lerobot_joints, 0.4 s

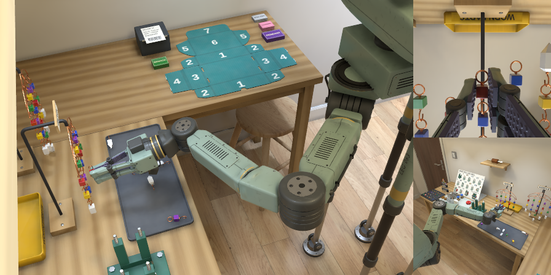R joints -49 94 97 118 -10 -68 -94, 890 -73 145, 98 1 -21, -1 100 0, 13. Torso joints 589. Base. Camera 813 715 983, -19 -68 -71, -95 30 -4
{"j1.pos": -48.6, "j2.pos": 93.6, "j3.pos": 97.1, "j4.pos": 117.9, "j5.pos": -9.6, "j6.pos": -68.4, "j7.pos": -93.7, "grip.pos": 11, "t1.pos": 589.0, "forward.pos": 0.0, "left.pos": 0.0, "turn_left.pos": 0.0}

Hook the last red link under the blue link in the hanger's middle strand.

{"j1.pos": -47.9, "j2.pos": 93.7, "j3.pos": 96.3, "j4.pos": 115.4, "j5.pos": -10.5, "j6.pos": -66.6, "j7.pos": -92.7, "grip.pos": 7, "t1.pos": 589.0, "forward.pos": -0.2, "left.pos": 0.1, "turn_left.pos": 0.0}
